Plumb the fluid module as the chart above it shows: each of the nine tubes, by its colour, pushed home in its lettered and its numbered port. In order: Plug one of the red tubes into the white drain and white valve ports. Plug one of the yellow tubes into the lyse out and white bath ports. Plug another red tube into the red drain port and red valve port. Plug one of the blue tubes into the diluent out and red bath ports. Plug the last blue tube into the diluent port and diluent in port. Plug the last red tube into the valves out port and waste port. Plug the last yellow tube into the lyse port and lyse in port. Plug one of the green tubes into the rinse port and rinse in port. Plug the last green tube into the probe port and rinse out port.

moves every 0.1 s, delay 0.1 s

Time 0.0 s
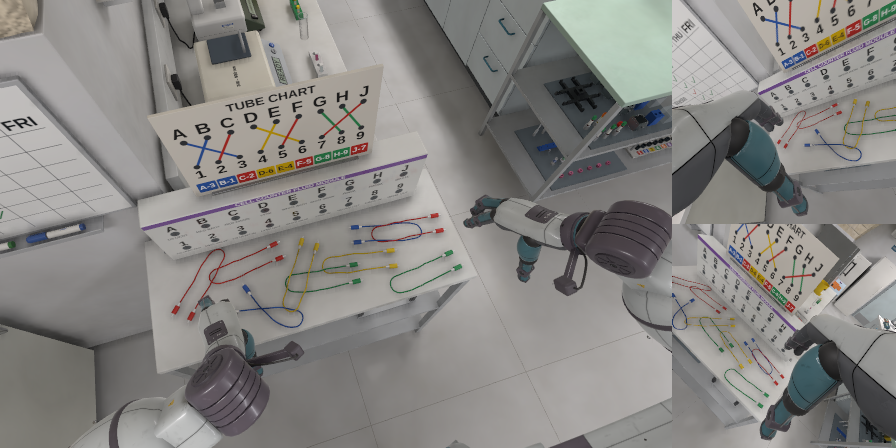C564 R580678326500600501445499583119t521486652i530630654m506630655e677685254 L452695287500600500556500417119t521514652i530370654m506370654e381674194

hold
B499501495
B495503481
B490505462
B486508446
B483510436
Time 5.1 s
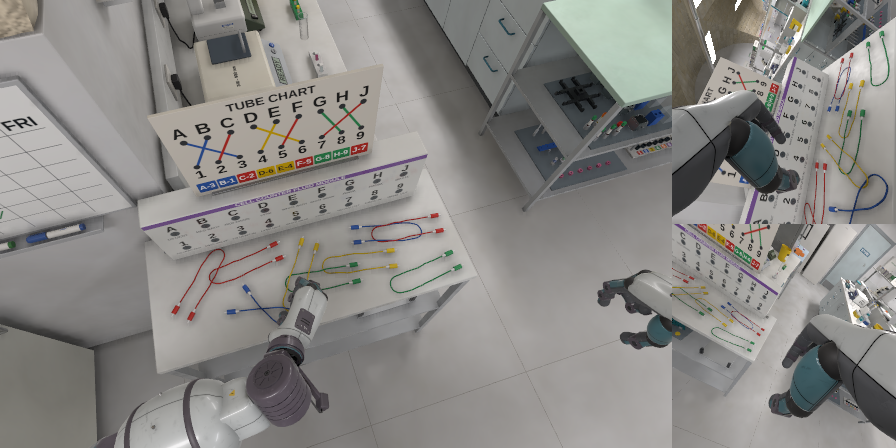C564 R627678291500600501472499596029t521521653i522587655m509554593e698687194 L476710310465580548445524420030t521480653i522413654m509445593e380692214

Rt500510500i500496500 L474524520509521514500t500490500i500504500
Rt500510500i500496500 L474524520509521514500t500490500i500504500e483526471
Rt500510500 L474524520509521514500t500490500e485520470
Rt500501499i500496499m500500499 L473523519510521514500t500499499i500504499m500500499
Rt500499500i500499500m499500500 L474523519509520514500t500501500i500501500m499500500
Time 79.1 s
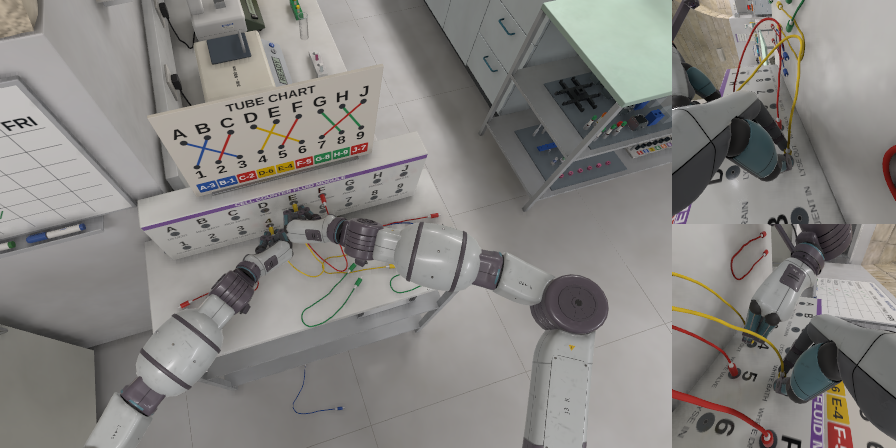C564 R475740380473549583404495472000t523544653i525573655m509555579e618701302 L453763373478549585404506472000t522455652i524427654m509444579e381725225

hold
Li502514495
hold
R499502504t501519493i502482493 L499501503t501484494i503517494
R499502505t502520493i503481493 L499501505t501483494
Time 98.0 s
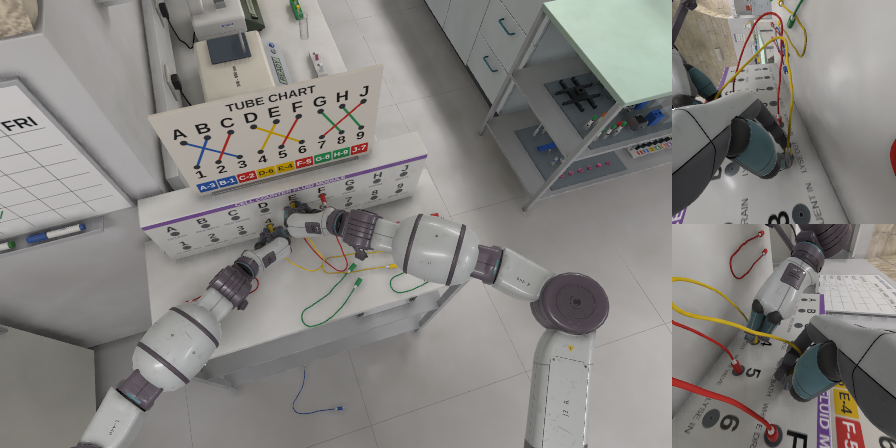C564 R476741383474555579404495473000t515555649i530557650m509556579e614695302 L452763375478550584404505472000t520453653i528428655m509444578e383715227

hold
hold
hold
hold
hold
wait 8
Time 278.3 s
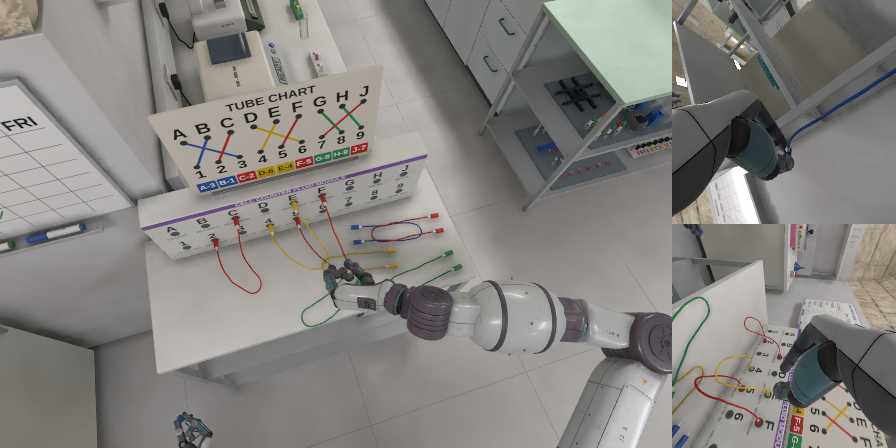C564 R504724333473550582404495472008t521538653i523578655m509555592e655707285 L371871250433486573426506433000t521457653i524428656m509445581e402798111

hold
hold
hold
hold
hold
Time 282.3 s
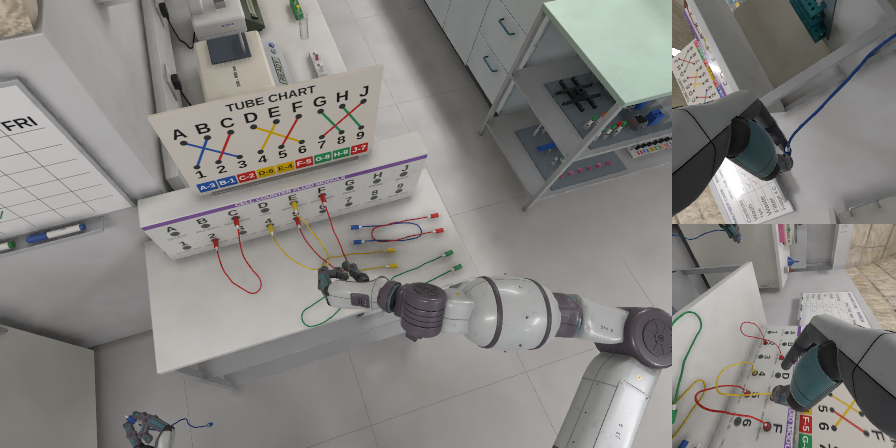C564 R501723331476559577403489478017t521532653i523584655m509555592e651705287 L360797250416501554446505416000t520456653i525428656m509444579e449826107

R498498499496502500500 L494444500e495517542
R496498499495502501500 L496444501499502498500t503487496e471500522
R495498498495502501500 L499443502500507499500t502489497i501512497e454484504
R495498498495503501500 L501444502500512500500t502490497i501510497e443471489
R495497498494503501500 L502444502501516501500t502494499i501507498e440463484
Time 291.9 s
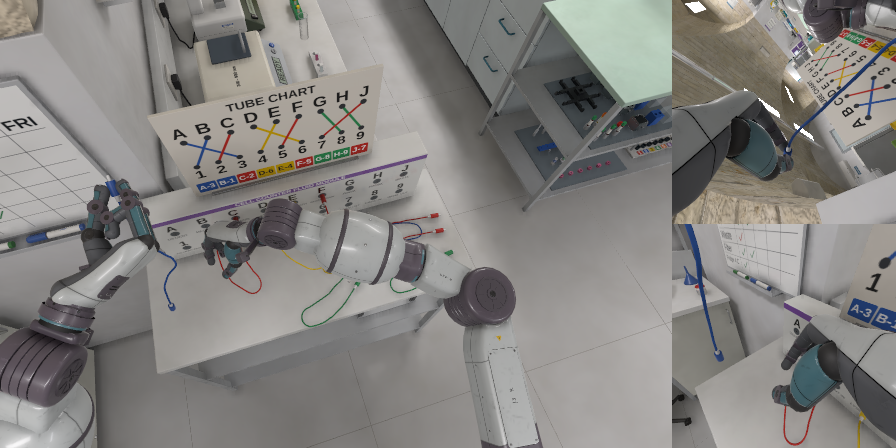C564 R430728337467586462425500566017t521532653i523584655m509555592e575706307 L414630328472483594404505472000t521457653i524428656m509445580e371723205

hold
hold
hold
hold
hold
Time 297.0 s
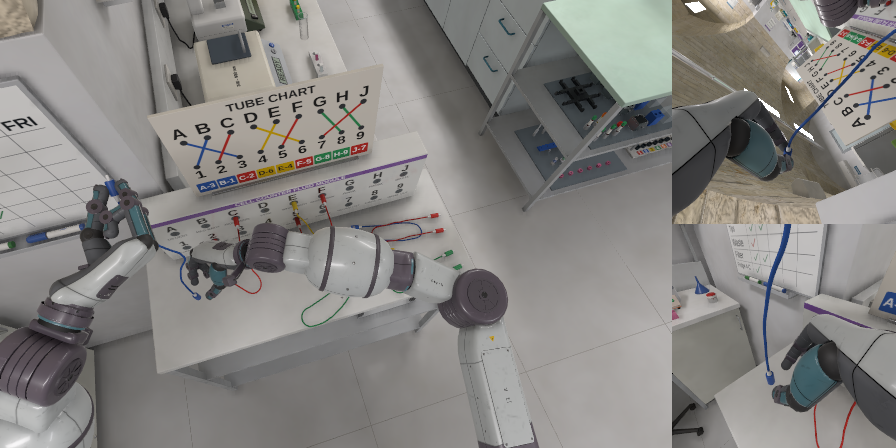C564 R421731325459581458425497566017t521532653i523584655m509555592e573711308 L414630329472483594404505472000t521457653i524428656m509445581e372723205

hold
hold
hold
hold
R508496512502500497500
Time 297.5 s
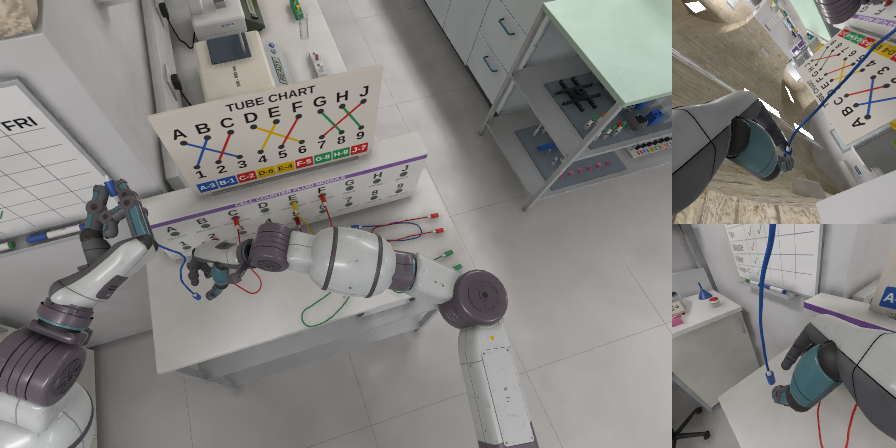C564 R421731325458580457425497566017t521532653i523584655m509555592e573712308 L414630328472483594404505472000t521457653i524428656m509445581e372723205

R515492522504500494500e501486499
R515490522505500493500e500481498
R509492513504500494500
R504494505503500496500
hold
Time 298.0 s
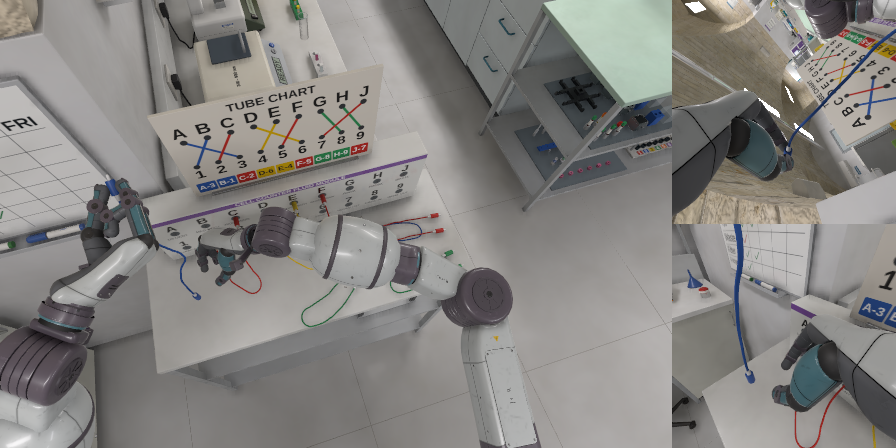C564 R427728333466586462425500566017t521532653i523584655m509555592e573705307 L414630329472483594404505472000t521457653i524428656m509445581e372723206

hold
hold
hold
hold
R493502492
R487505484501500499500
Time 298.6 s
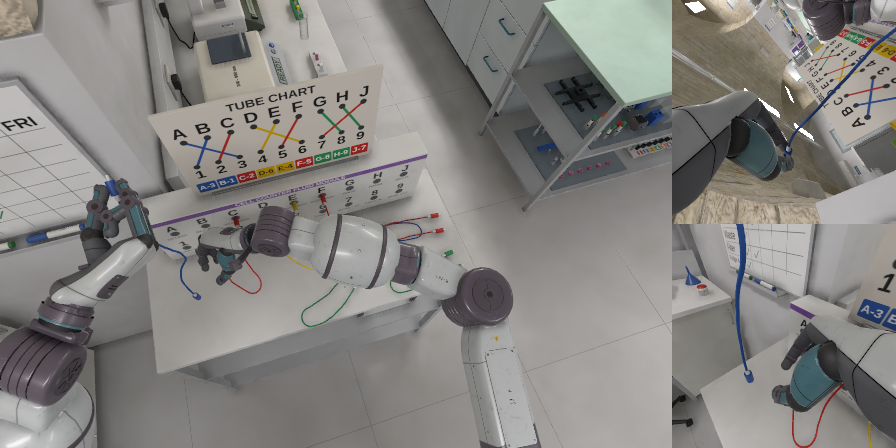C564 R427728333467586463425500566017t521532653i523584655m509555592e573705307 L414630329472483594404505472000t521457653i524428656m509445581e372723206

R485506480502500499500
R487505483502500499500
R493503490
hold
hold
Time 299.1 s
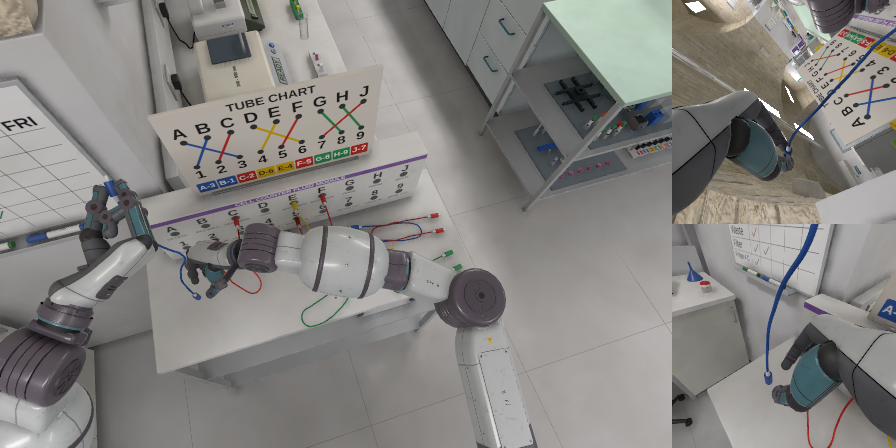C564 R421730325468588464425499566017t521532653i523584655m509555592e569704306 L414630328472483594404505472000t521457653i524428656m509445581e372723206

hold
hold
hold
R493501491495500506500t500504500i500497500e501510502
R487503485491500511500t501506500i501495500e504519503
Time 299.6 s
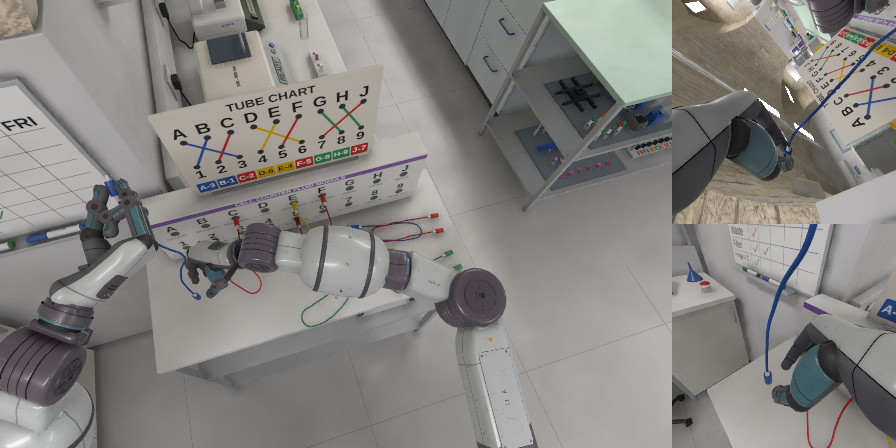C564 R421730325467587464425499566017t521532653i523584655m509555592e569704307 L414630329472483594404505472000t521457653i524428656m509445581e372723206

R490504487493500509500
R496501496497500504500t500504500i501495500
Rt500503500i500495500
Rt499503500i500495500
Rt500504500i501495500
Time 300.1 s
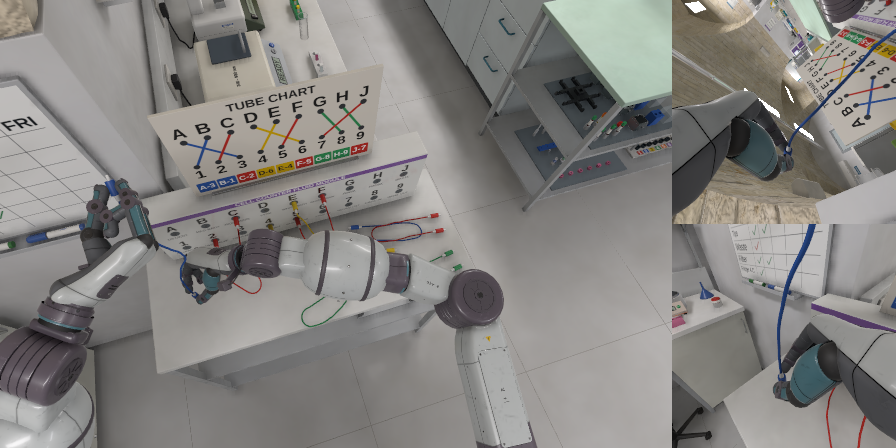C564 R417731321459581457425497566006t522539653i524576655m509555592e570709307 L414630329472483594404505472000t521457653i524428656m509445581e372723205

R500500500t500504500i501495500
Rt500504500i500495500
Rt500502499i500498499
Rt501505498i501494498m500499498
Rt501509497i502491497m500499496
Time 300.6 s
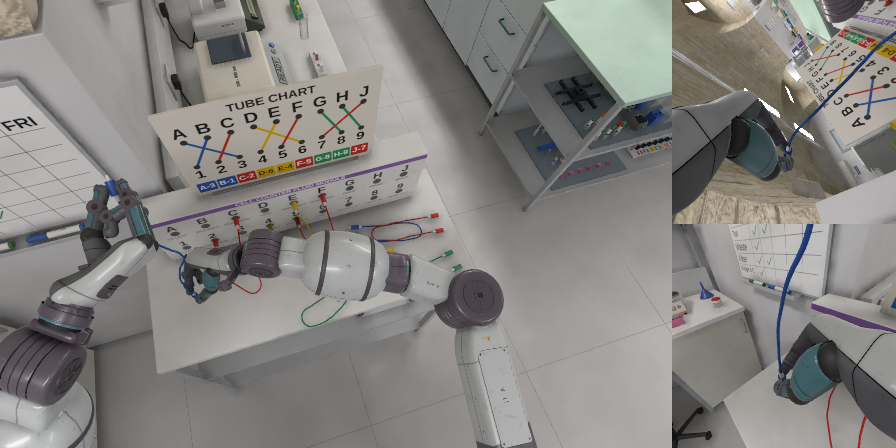C564 R417731321459580457425497566001t521542653i524573655m509555592e570709307 L414630329472483594404505472000t521457653i524428656m509445581e372723205

Rt501510497i501491497
Ri501490497m500500496
R500500500501500500500m500500496 L499501499
R502500500505498499500m500500496 L493510494498500500500
R504499500510496498500m500500496 L484521488495500499500
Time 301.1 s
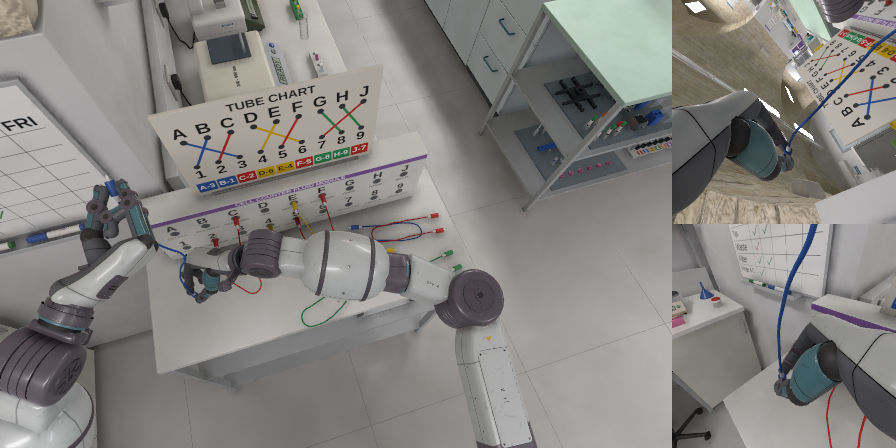C564 R417731321459582459425496566000t521543653i524572655m509554585e570709307 L413632328472483594404505472000t521457653i524428656m509445581e371723204

R506498499515494497500 L474531482493500498500
R506498498518492496500m500500496 L468536478492501497500t500493498
R506498499520491496500 L467541477491501497500t500491498i501509497e488511454
R506498499521491496500 L469543478491501497500t501490498i502510497m500499499e489508451
R508499502521492496500m500501498 L472546483491500498500t502489497i502511496m500499498
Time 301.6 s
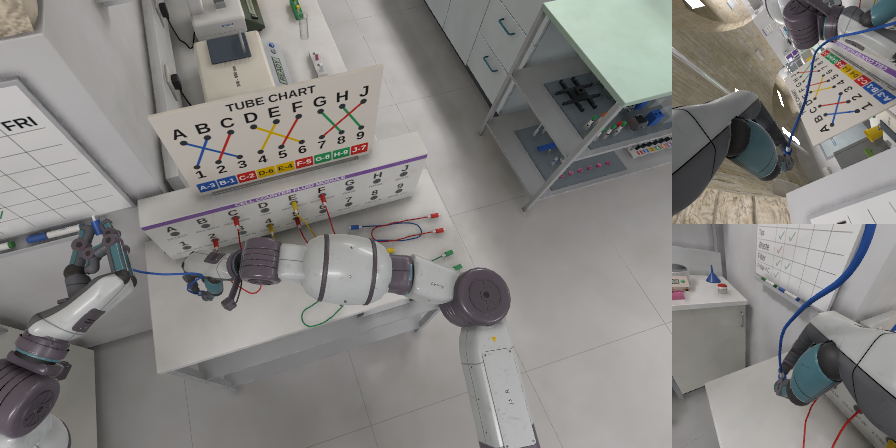C564 R421730322469593482416482552000t521543653i524572655m509554580e572703307 L398651318472498596404505472000t521457653i524428656m509445581e365729183

R510501504521492495500e507485498 L476550489490500498500t502488496i502512496e497506477
R510502508520492496500e507486498 L483553498491501498500t502487496i502513496e497510471
R508505510519491496500e506489498 L491556506492501497500m500500499e498508475
R505505511519492496500 L497557510492500497500t501489497i501512497
R503505509519492496500 L501556512492500498500t502488497i502513496
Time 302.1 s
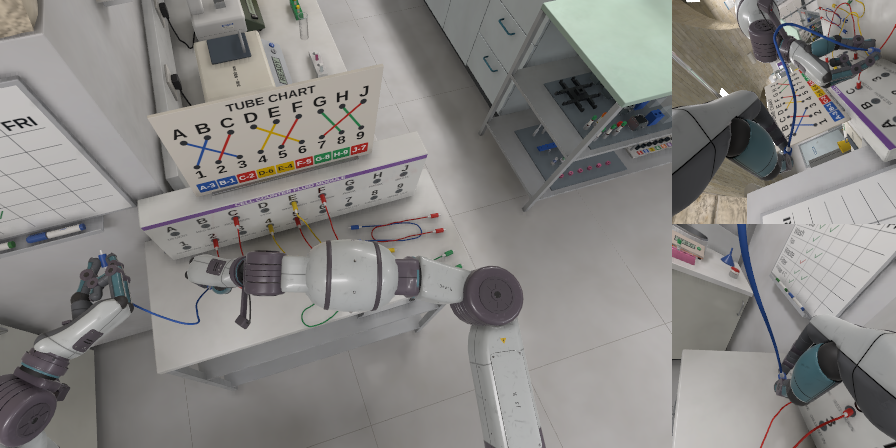C564 R425732326476597509409474533000t521543653i524572655m509555579e575698306 L391676316473511596404505473000t521456653i524428656m509444579e363733170

R502505509519492496500 L501557512492500498500t501489497i502512496
R501506509520492496500 L502557512492500498500t502490497i502511496
R501506509520492496500 L502557511492500498500t501493498i501506498e501509495
R501506508519492496500 L502556511492501498500m500500501e501508497
R502506509519492496500 L502556511492501498500i501507498m500500502e501509498
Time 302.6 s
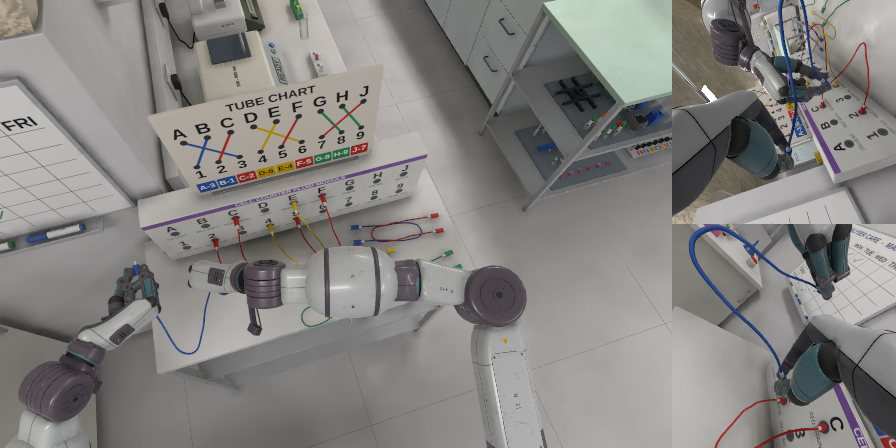C564 R426734333480589542404474509000t521543653i524572655m509555579e576694305 L392708323474526593404505472000t521457653i524428656m509444579e364739166

R502507509519492496500 L502556512492501497500
R502507509520492496500e503495499 L502557513492500498500
R501506510520492496500 L501557512492500498500
R502506509519492496500 L502556512493500498500i501508498m500501501
R502508509519492496500 L502557511493500497500
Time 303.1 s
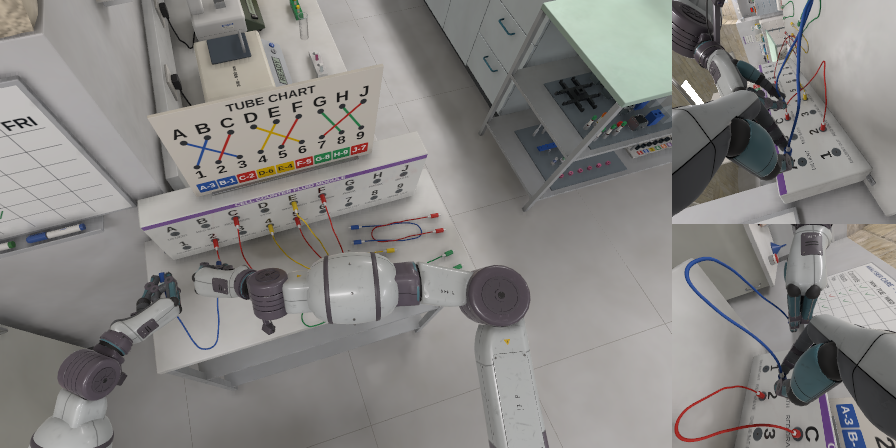C564 R427736338478573565402481489000t521543653i524572655m509555579e577693305 L393735328476538589404505472000t521456653i524428656m509444581e365745168

R499508509519492497500 L505556513492500498500e504516510
R494507509518493497500 L509554515492500498500e505515515
R485506514515494497500 L512543524494500499500e507517525
R477504521511496498500 L512532533496500499500e510519535
R478503528506497499500 L505517537e511515538
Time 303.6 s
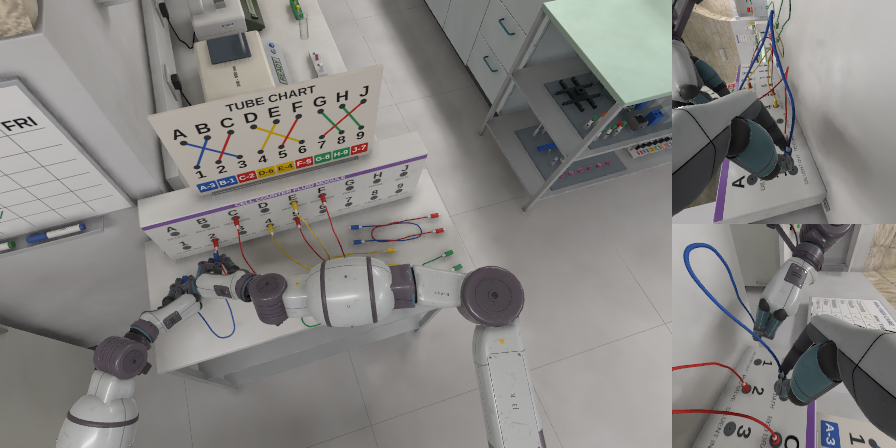C564 R423739345473553581404493473000t521543653i524572655m509555579e576695305 L397761337478549584404505472000t521456653i524428656m509445582e367754175

R485501530 L497506534t501492497i501509497m500499499e510510534
R494499521 L495499520499500500500t501490497i501510497m500499498e506504521
L499499507t501489497i502511497e502501508
R500499500 Lt501490497i501510497m500500498
R500499499 Lt501494498i501507498m500500499
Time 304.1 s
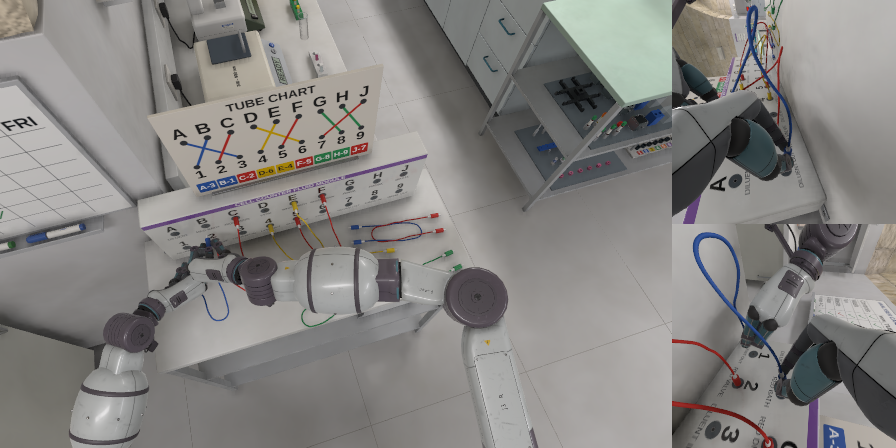C564 R418739355472550582404494471000t521543653i524572655m509555579e568695305 L397764348478551583404505472000t521456653i524428656m509444580e372758189

L499499500501500500500m500500501
hold
R501501501 L500500500m500501502
R501501501
hold
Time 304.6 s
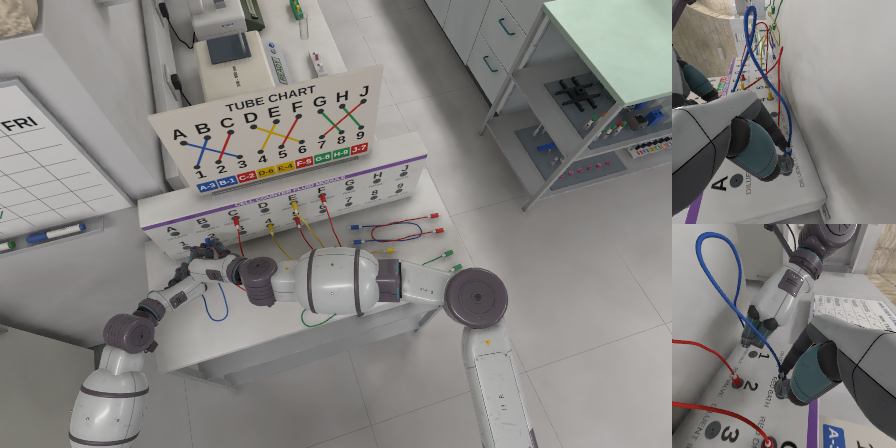C564 R418739355472550582404494471000t521543653i524572655m509555579e568696305 L397764348478550584404505472000t521457653i524428656m509445581e371758189

hold
hold
R497501509494500498500t502512497i502488496 L495499508498500499500t501491498i501508498
R495500517489500496500t503518494i503482493e483476491 L491498516496500499500t501489497i501510497m500499499
R494497519491500497500t503519494e486484493 L491498519497500499500i502510497
R496500514i504481493e493502499 L493500514m500499498
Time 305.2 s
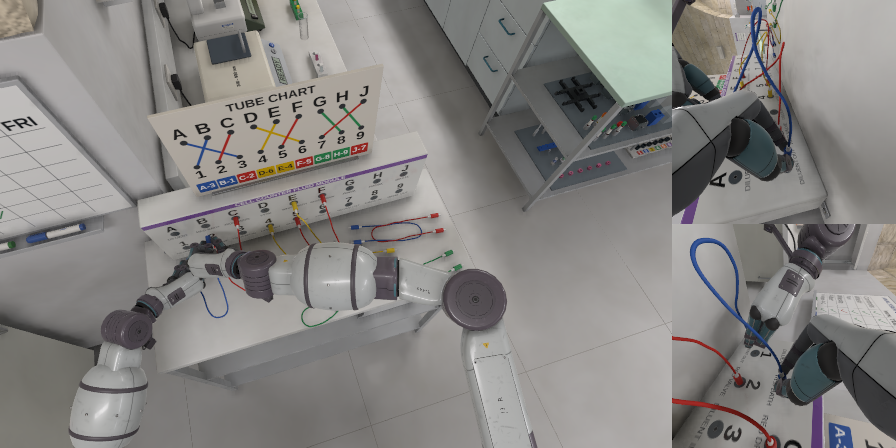C564 R417740358474556578404495472000t521543653i524571655m509555579e565691303 L395763351479552583404505472000t521457653i524428656m509445581e373758193

R498501509i503481493 L496500509
R499499507 L497498506500499500500
R497498504 L500499505
R497500503 L502500504
R498501503 L501502504
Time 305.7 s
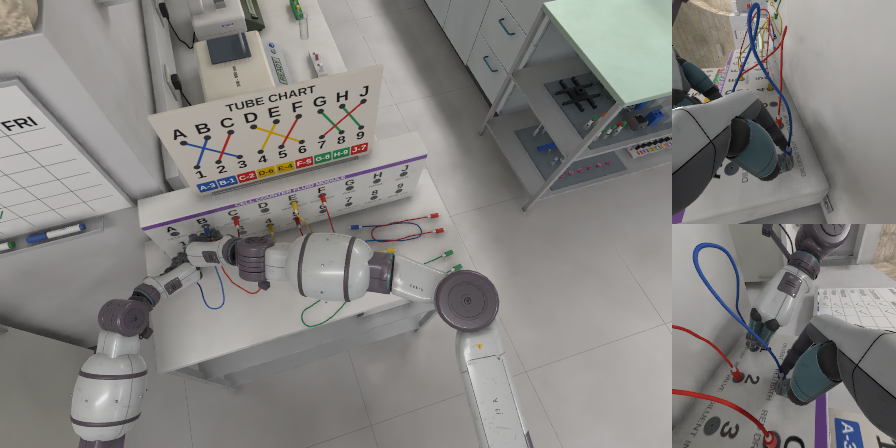C564 R416740363474559576404495472000t521543653i524571655m509555579e562692303 L393763356479553582404505472000t521456653i525428656m509444579e374758198

R500502504 L499501503
Lt502488497i502512496
L498501502t502486496i502514495
Lt502484495i502516494
Lt502482494i502518494
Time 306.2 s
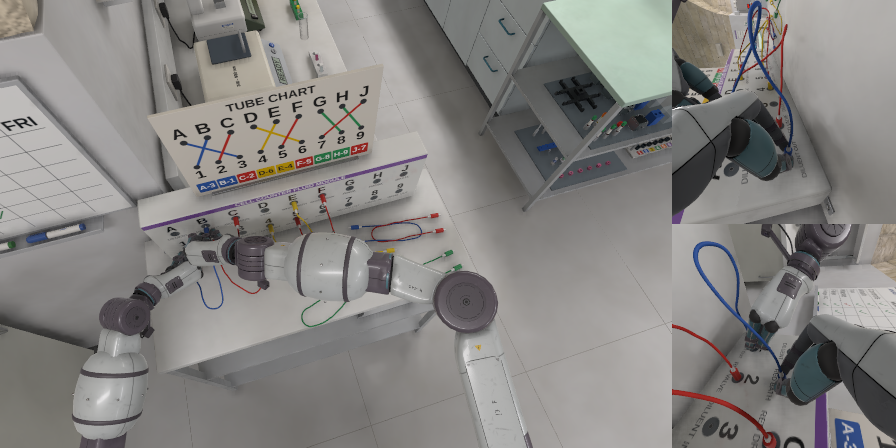C564 R415740363474559576404494472000t522543653i524571655m509555579e562692303 L393763357479553582404505472000t521456653i525429656m509444579e375759199

Lt503479492i503521492
R499501504 L498502503
R499502506t502520494 L497502504t503479493i504522492
R499502508 L497502505t503480493
R499503509 L497502506
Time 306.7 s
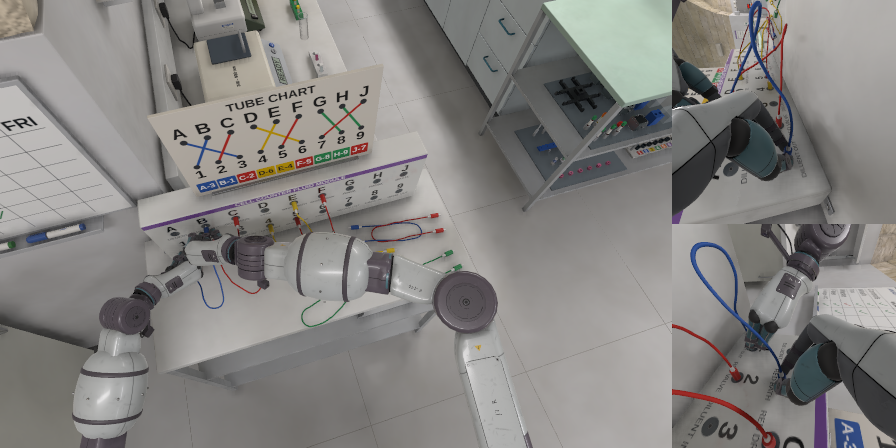C564 R415740363474559576404494472000t522543653i524571655m509555579e562692303 L393763357479553582404505472000t521455652i524429656m509444579e375759199

hold
hold
hold
hold
Rt500519493
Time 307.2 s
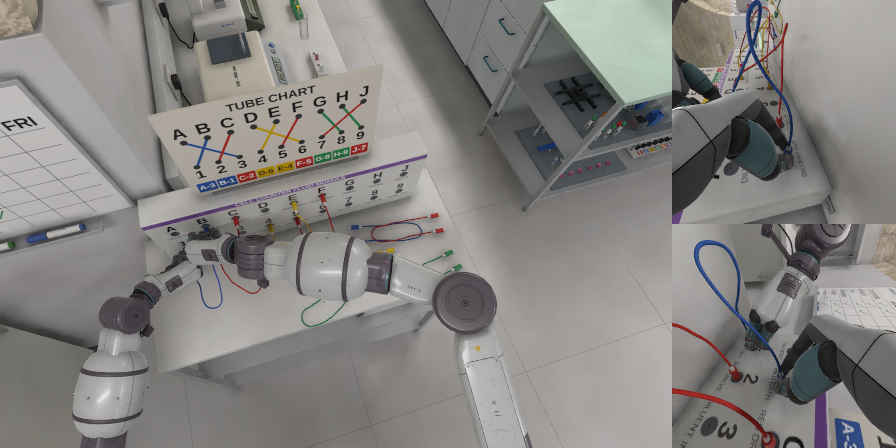C564 R415740364474559576404494471000t523543653i524571655m509555579e561693303 L393763357479553582404505472000t522455653i525429656m509444579e375759200

hold
L497503506
L497503507
L497503507
L497503507
hold
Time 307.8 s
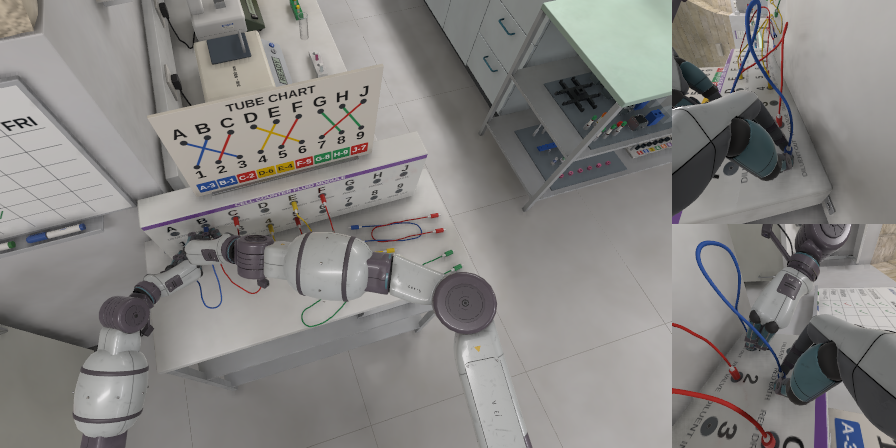C564 R415740364474559576404494471000t523543653i524571655m509555579e561693303 L393763358479554582404505472000t522455653i525429656m509444579e375759200

hold
R500502506t499516495i503483494 L498503504t502483494i502519493
R500501504t499507498i501493498 L499502502t501493498i501508498
R499501503t501500500i500501500 L499501502t501500500i501500500
R500501502501500500500t500499500 L499501501501500500500t501500500i501499500
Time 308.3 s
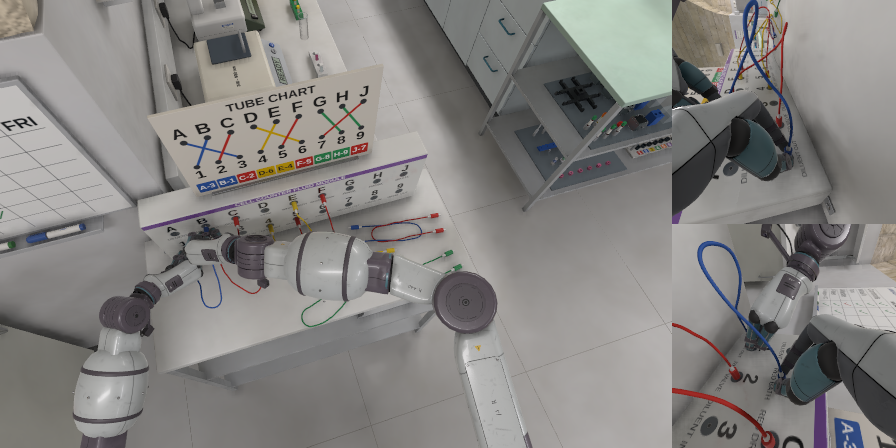C564 R415740364474559576404494471000t523543653i524572655m509555579e562692303 L393763358479553582404505472000t522456653i524428656m509444579e375759200

R501503499506500502500 L501503497505500501500t500501500
R501504493511500503500t500499500i500500499 L503505493509500503500i500500499
R501505489515501505500t500498500i500502500e515543512 L504506489511499504500t500502500i500498500e497508487
R502503488518501506500e516557513 L504505487513499504500t500505500i499495500m500501503e496511473
R503503491516501506500t500499499 L504504488512499503500t500506500i498495499m500501507
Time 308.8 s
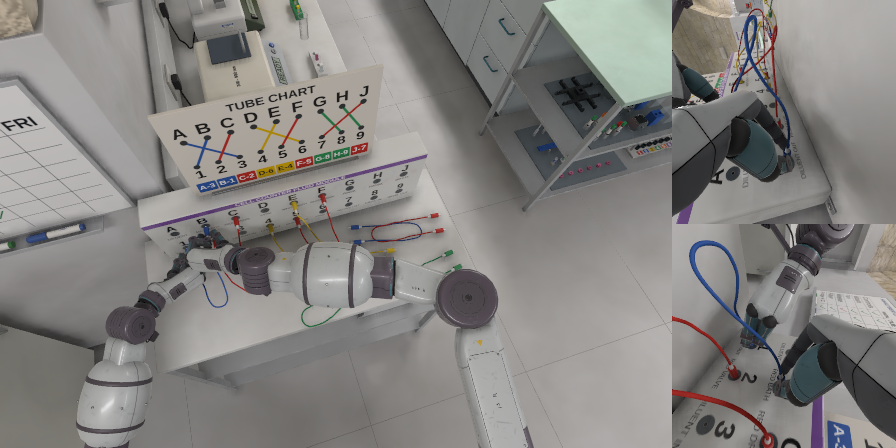C564 R416740362472546585404495472005t523540653i524574655m509555579e565700305 L394764355476543587404505472004t522459653i525425656m509444579e374762194

L502504493507500502500t500503500i499498499m500500507
R500499498t499500500i499501500m500501504 Lt499500500m500499506
R500500499501500500500m500499506 Lt500498500i500501500m499499504
R500501500i500502500m499499510
Ri500501500 Lm500500503
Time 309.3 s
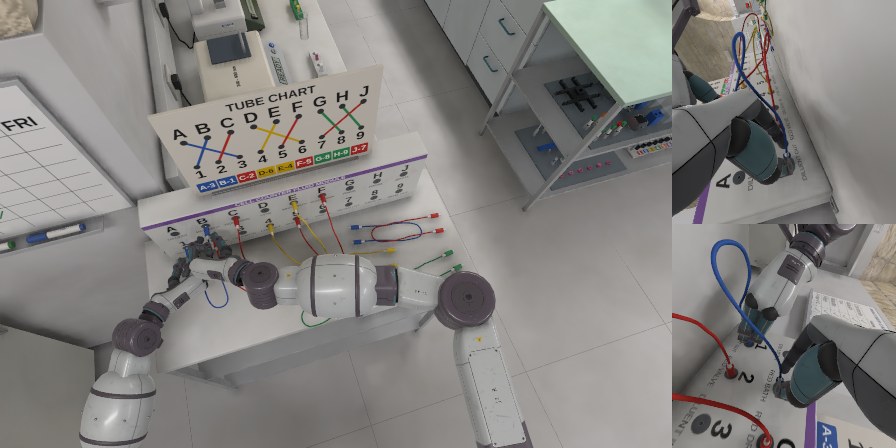C564 R416741360471534589404495471006t522539653i524576655m509554585e569713308 L395765353475534591404505472008t521462653i524422655m508444589e373765188

Rt499500500m500501505
Rm500500503 L500499499
Rm500500503 Lm500501502
hold
hold
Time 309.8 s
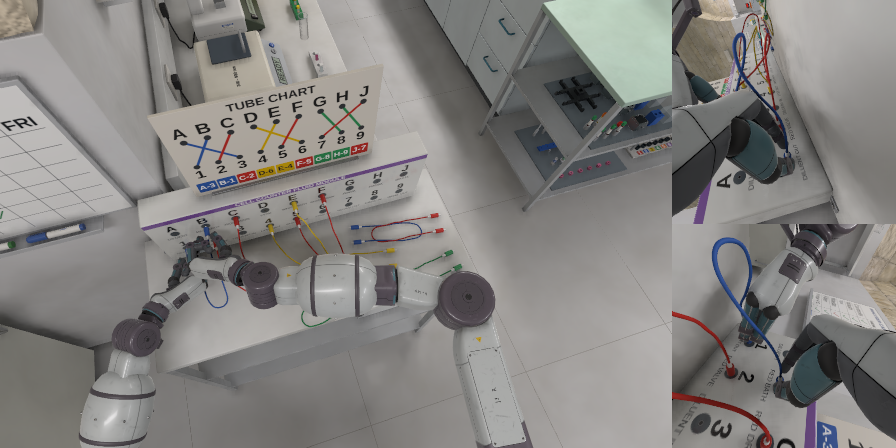C564 R416740360471534589404495471006t521539653i524577655m508554592e568713308 L395765352475534591404505472007t521461653i524423655m509445592e373764187

R500502499i500498500m500500501 L500501500i500502500
R501503499t500504500i500495500 L500501501t500496500i500505500m500500501
hold
Rt500504500i501494500 Lt500496500i501505500
Rt500504500i501495500 Lt500496500i501505500
Ri501494500 Li501505500
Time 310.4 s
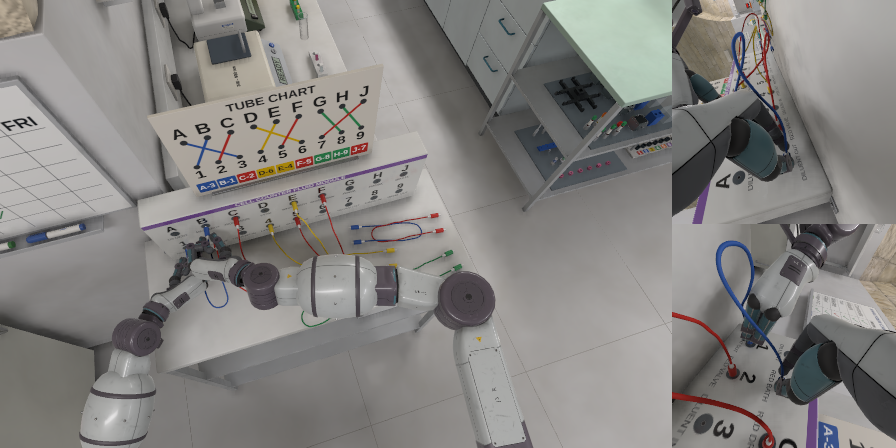C564 R417741360471534589404495471000t522544653i524571655m508554593e569714308 L395765353475534591404505472000t522457653i524428655m509445593e373765188

R499500502t500504500i501495500 L500500501t500496500i501506500
R499499504t500503499i500496498 L499500502t500496500i500501500
R500499506t500508498i501491497m500500497 L498499504t500499500i500503499
R500499509t501512497i502487496m500499496 L497499505t500493498i501509497m500500498
R499499511t500508498i501491498 L497499507m500501496
